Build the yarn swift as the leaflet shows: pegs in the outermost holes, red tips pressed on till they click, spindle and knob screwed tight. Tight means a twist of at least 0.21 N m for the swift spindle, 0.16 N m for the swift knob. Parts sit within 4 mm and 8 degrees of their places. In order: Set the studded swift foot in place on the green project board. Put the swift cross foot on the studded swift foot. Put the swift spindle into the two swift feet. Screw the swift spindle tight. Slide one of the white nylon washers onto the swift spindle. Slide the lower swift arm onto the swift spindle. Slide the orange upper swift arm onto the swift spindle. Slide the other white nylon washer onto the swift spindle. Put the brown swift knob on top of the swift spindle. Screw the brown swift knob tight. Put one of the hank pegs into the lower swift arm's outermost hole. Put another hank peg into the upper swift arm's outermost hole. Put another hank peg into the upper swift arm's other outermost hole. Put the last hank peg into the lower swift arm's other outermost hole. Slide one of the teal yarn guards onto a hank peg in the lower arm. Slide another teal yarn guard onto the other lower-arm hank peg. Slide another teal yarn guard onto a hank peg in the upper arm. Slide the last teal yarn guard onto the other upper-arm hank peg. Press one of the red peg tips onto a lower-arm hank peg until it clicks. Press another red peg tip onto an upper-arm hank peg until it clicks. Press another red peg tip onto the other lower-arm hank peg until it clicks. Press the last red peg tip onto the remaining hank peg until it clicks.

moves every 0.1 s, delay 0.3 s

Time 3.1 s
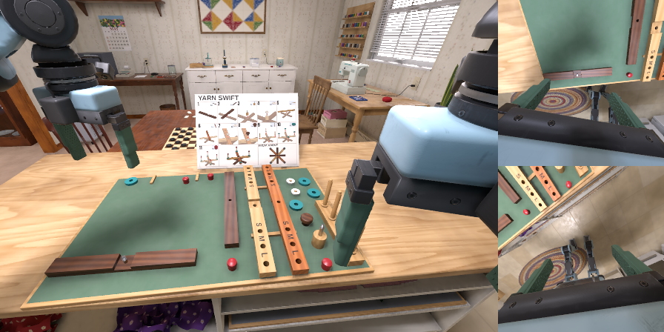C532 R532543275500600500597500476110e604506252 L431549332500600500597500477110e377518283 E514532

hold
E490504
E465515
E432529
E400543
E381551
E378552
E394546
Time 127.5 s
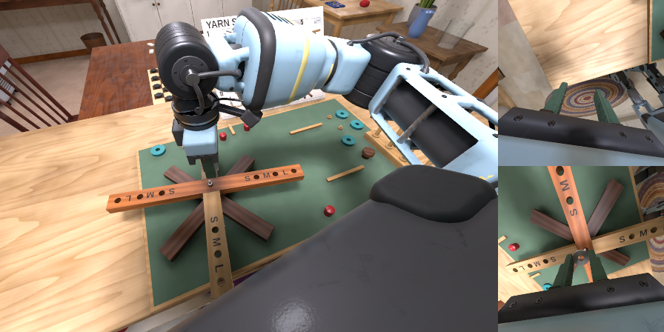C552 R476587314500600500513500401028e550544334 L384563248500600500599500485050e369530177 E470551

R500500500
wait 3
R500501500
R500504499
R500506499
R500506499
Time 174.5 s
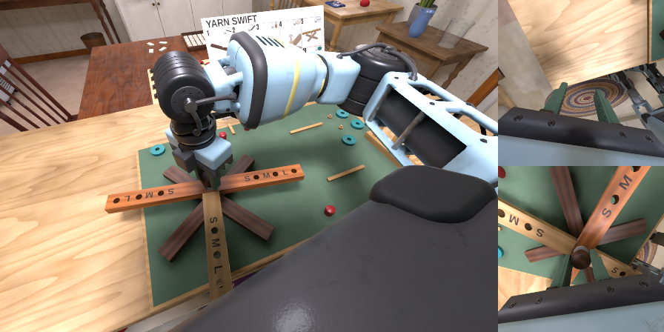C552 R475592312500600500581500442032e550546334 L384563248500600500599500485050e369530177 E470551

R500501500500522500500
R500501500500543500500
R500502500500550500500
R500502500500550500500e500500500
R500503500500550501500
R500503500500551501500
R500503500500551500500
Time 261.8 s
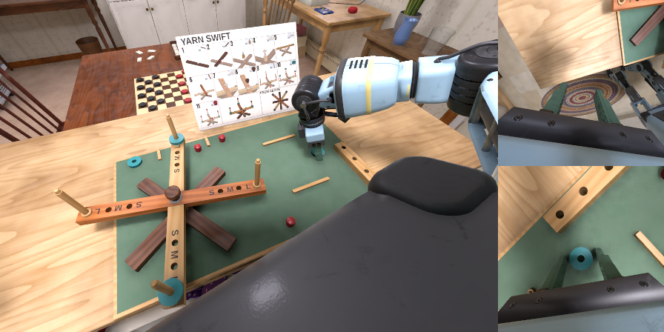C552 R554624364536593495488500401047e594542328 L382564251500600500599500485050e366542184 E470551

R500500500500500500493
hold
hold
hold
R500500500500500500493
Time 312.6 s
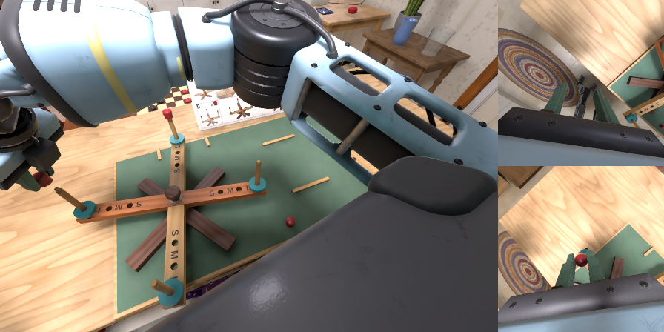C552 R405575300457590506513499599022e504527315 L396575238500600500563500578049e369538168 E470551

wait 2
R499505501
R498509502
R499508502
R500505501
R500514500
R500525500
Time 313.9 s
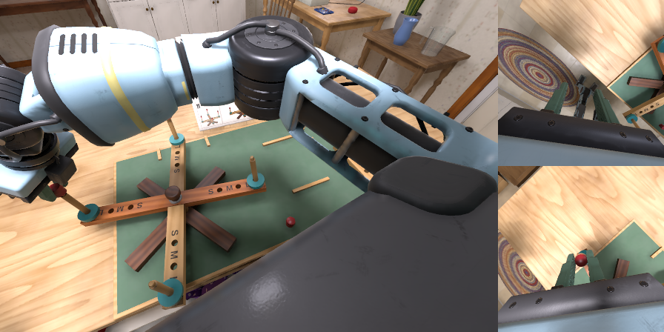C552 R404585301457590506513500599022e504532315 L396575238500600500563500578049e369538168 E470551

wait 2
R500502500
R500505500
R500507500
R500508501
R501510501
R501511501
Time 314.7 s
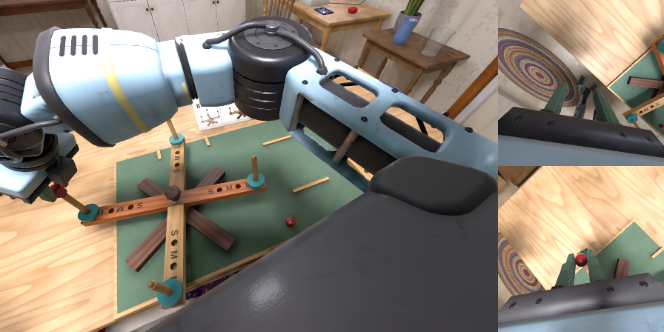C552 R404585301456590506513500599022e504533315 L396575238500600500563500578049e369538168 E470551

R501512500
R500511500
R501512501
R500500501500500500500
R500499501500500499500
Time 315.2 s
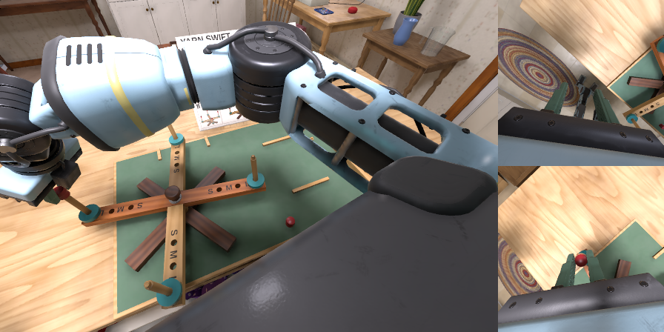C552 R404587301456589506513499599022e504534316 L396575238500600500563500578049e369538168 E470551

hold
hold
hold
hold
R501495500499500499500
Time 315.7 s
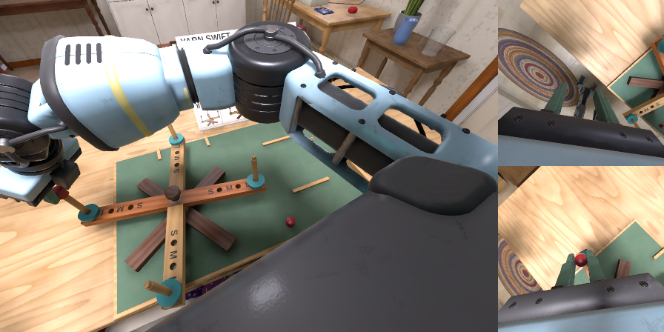C552 R404587301456590506513499599022e504533316 L396575238500600500563500578049e369538168 E470551

R501489500
R500491500
R500497500
hold
hold
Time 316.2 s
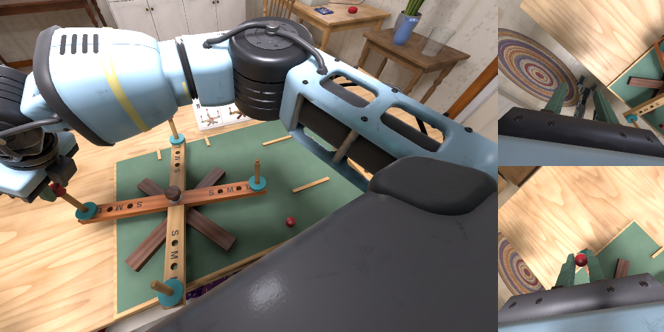C552 R404584301457590506513500599022e504532315 L396575238500600500563500578049e369538168 E470551

hold
R500500500500500500513
hold
hold
hold
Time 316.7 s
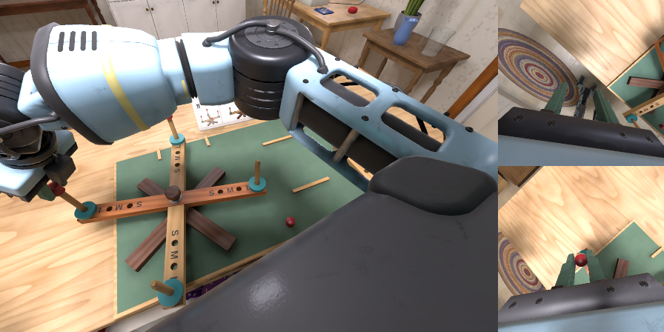C552 R404584301457590506513500599028e504532315 L396575238500600500563500578049e369538168 E470551

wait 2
R500492500
R500483500
R500476500500502500500
R500474500500506499500
R501469501500511499500
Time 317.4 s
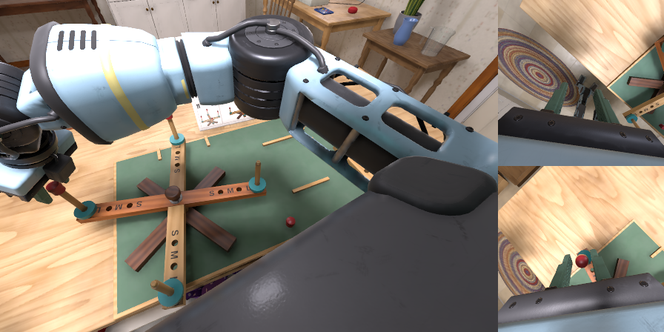C552 R404582301457590506513500599035e504530315 L396575238500600500563500578049e369538168 E470551

R503465502500516499500
R510465503500518500500
R518469504500519500500
R527478508500519499500
R533489510500519499500
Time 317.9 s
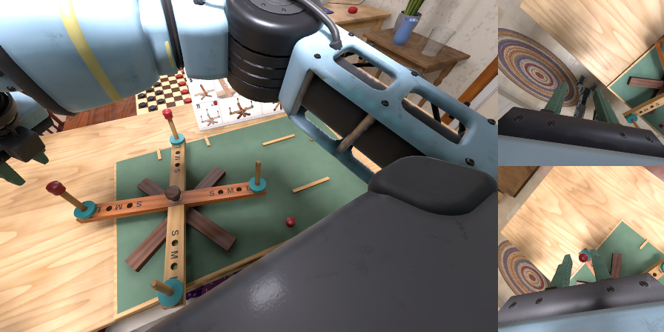C552 R405565302460591514532500595035e504519312 L396575238500600500563500578049e369538168 E470551

R536499513499519499500
R537505516499519499500
R535510518499519499500
R534512518499518499500
R533513519499518499500
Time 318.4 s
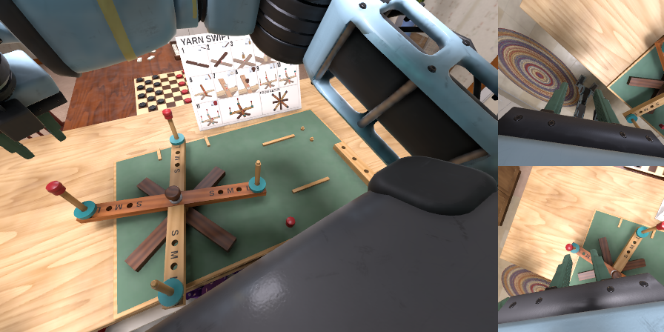C552 R422558307468591526563500578035e515512317 L396575238500600500563500578049e369538168 E470551

R533512520500519499500e521498510
R533513520500519499500e519497508
R533512520499519499500
R533512520499519500500
R533513519499519500500
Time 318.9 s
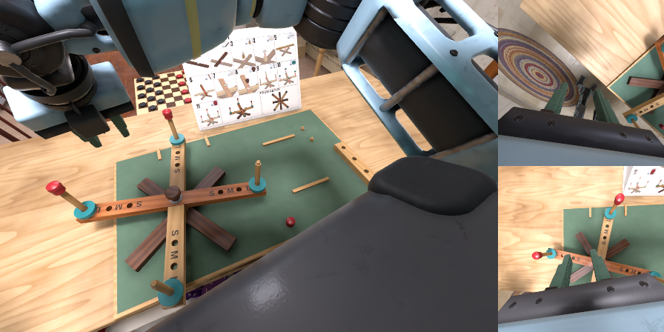C552 R440564318480591535586500551035e526511324 L396575238500600500563500578049e369538168 E470551

R533513518499519499500
R534512517499518499500
R535513515499518500500
R536513513499519500500
R536513511499519500500e522502505
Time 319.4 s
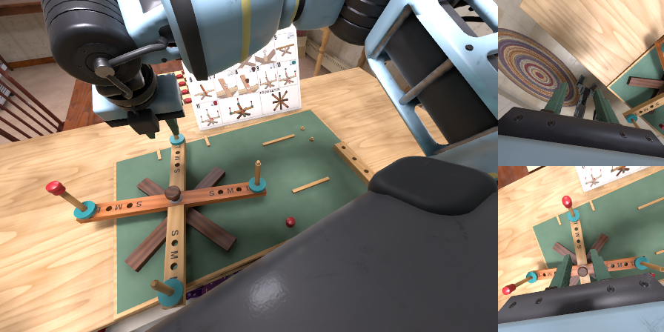C552 R458571328494592538599500517035e538513329 L396575238500600500563500578049e369538168 E470551

R536512509499519500500
R537512506499519500500
R536512503499517500500
R522507502500511500500
R507502500
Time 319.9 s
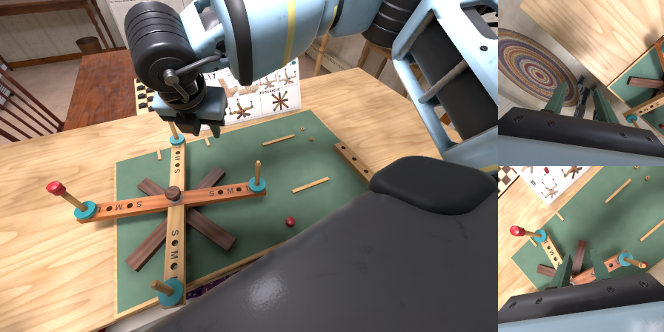C552 R478578335507593536598500481035e551516332 L396575238500600500563500578049e369539168 E470551

hold
R499500500
hold
hold
R516505499499508500500
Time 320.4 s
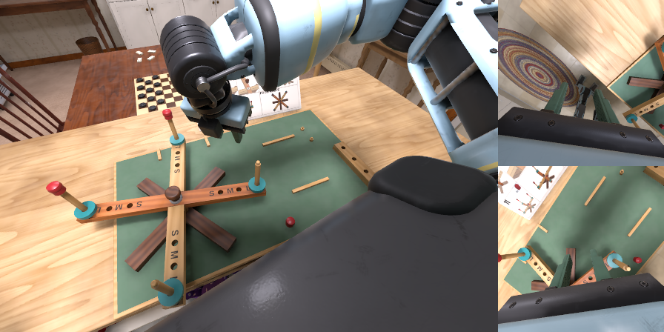C552 R486581335511593535595500468035e555517333 L396575238500600500563500578049e369538168 E470551

R532510498499516500500
R539512497499519500500
R539511495499519500500e526503499
R538511493499518500500
R537510491500518501500
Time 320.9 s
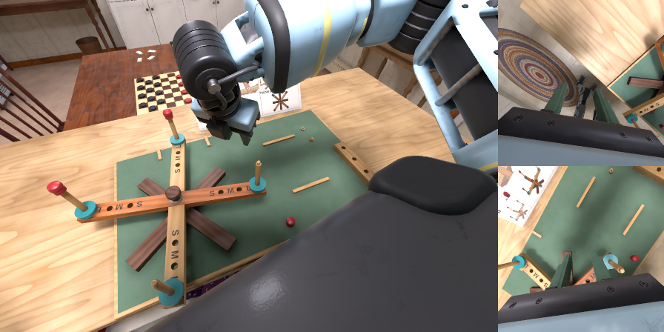C552 R495584335517593532589500454035e562519333 L396575238500600500563500578049e369538168 E470551

R537510491500519501500
R538511490499519500500
R537511489499519500500
R536510489499519501500
R536510488499519501500
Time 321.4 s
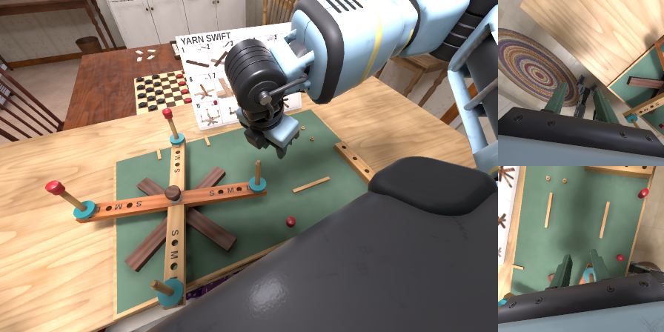C552 R516589331525594524567501426035e579522331 L396574237500600500563500578049e369538168 E470551

R537511488499519500500e532508488
R536511489500518500500
R535510489500518501500
R536510489499519501500
R536511490499519500500
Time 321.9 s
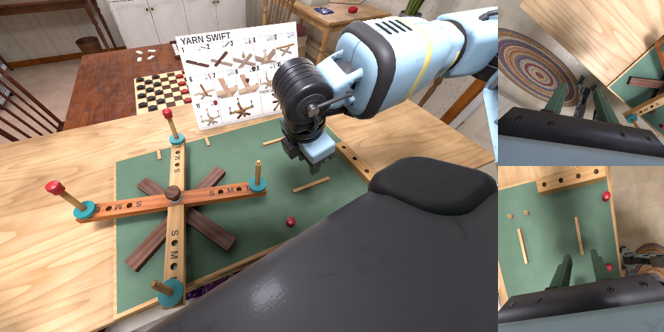C552 R536594324531594512536500407035e597528325 L396574237500600500563500578049e369538168 E470551

R536511491500519500500
R536512492500519501500
R535513494500518501500
R535515495500518500500
R533518497500519500500
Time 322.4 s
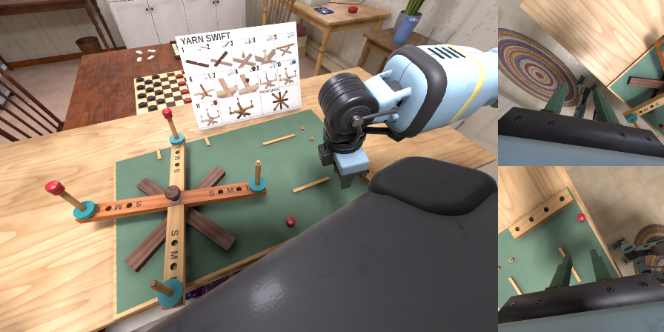C552 R556600319531595501501500400035e618538311 L396574237500600500563500578049e369538168 E470551

R530521499500518501500
R520522500501514500500
R510521500501509500500
R504512501
R501504500500501500500
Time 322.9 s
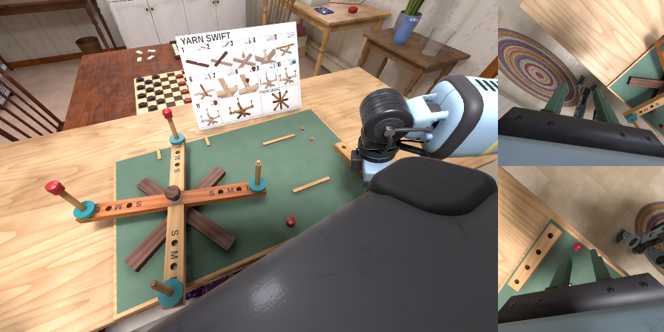C552 R574610317528595490467500406035e630546295 L396574237500600500563500578049e369538168 E470551

hold
hold
hold
R501511501
R501522502
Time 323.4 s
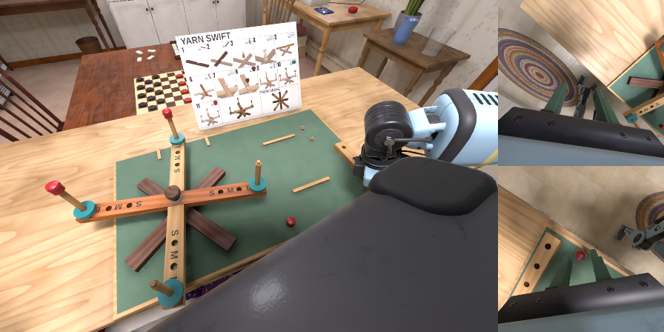C552 R575615317528595489462500408035e630546295 L396574237500600500563500578049e369538168 E470551

R501522502
R501515501
R500508501
hold
hold
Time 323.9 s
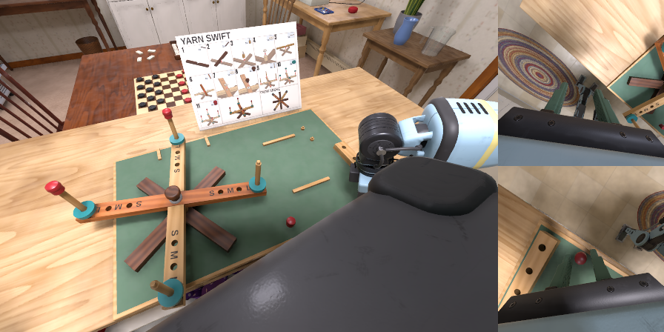C552 R576623318528595489462500408035e629546297 L396574237500600500563500578049e369538168 E470551

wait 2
R500500499500500500495
hold
R500500500499500500495
hold
R500500500500500500495
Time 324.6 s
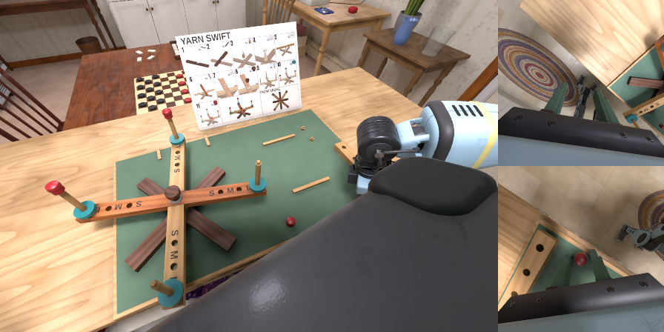C552 R576624318528595489462501408030e629546297 L396574237500600500563500578049e369538168 E470551

hold
R500500500500500500495
hold
R500500500500500500495
hold
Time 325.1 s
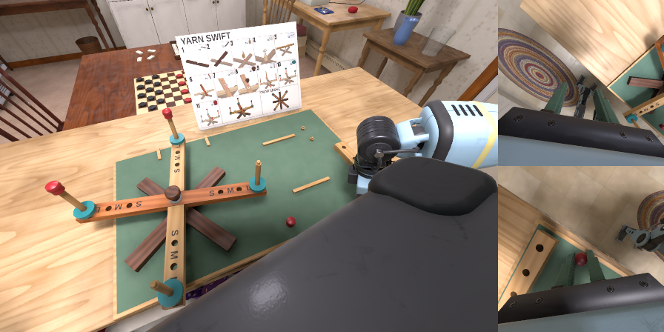C552 R576624318528595489462500408022e629546298 L396574237500600500563500578049e369538168 E470551

hold
R500500500500500500490
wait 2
R500486500
R500471500
R500459500
R500451499500500500500
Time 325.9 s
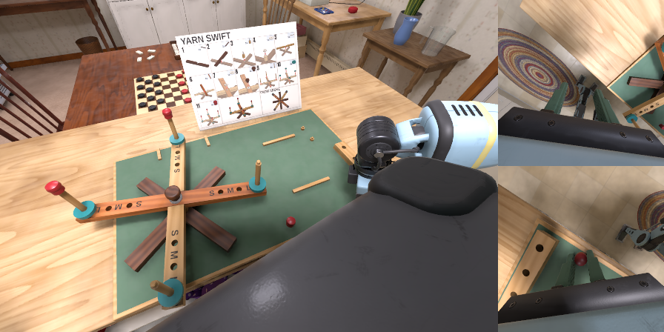C552 R576623318528595488462500408022e629546297 L396574237500600500563500578049e369538168 E470551

R498447498
R494448497
R483453493
R471459489
R461469488
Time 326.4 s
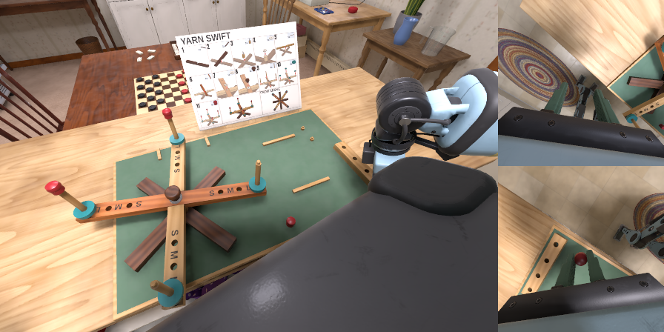C552 R575598318527596489462500408022e631545293 L396574237500600500563500578049e369538168 E470551

R454478488e465474541
R449485489e457470543
R447490491e451472541
R446493491e447476537
R446493490e445476531
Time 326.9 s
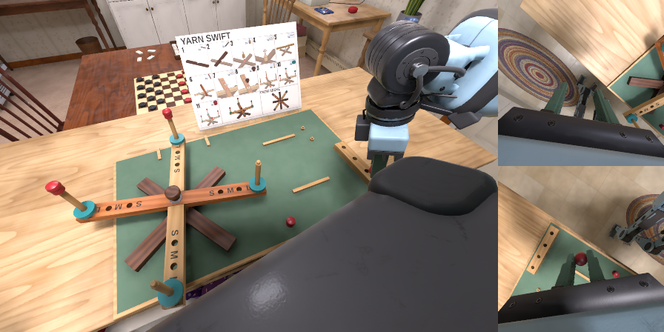C552 R556581312528596489462501408022e615533313 L396575238500600500563500578049e369538168 E470551

R446493488e443479526
R447493486e442480520
R448494483e442483515
R450493479e442485510
R452493474e443485505
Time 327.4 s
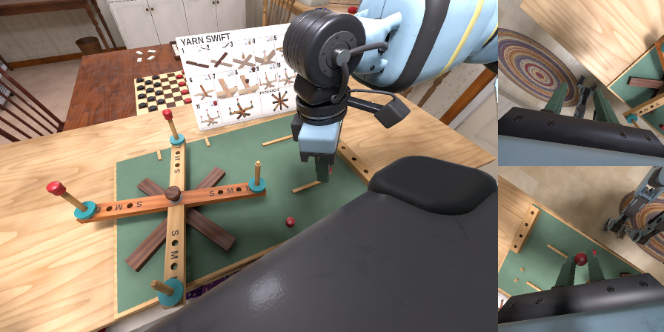C552 R527577306528595489462500408022e585521329 L396575238500600500563500578049e369539168 E470551

R454493471500500501500e444485500
R456493468e445487496
R458494466e446489492
R460494464e447490488
R460493464e449490484
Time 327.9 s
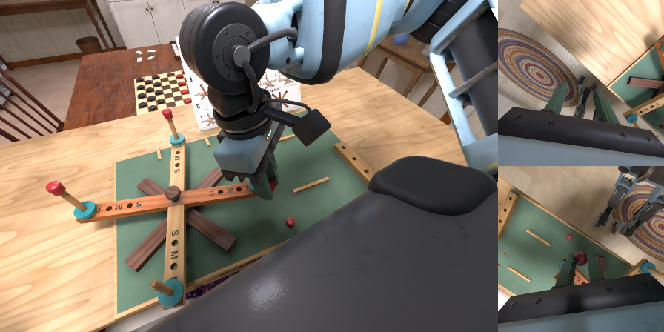C552 R501572292528595489462500407022e553512331 L396575238500600500563500578049e369538168 E470551

R460494465
R459496465
R457499467
R459504471
R470512481
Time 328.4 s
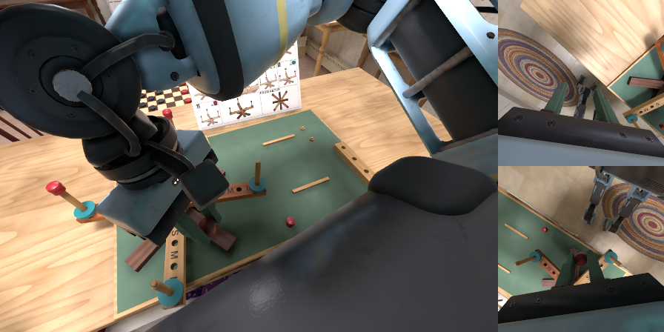C552 R479569273528595489462500408022e525508322 L396575238500600500563500578049e369538168 E470551

R483518491
R494514498
hold
hold
hold
